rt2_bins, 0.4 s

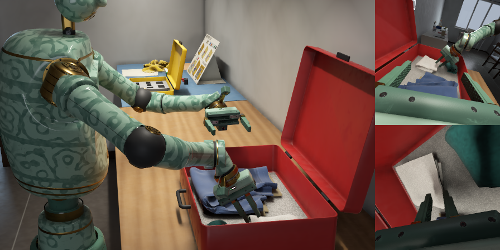R 545 -312 62, 49 -11 -87, -85 17 -50, 24. L 553 -22 219, 9 -98 -17, -100 -10 0, 110. Base. Camera 191 -1532 731, 14 94 -30, 99 -15 -2

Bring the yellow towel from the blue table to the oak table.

0 134 127 159 133 150 134 152 128 128 128 128 128 128 1 128 128 128
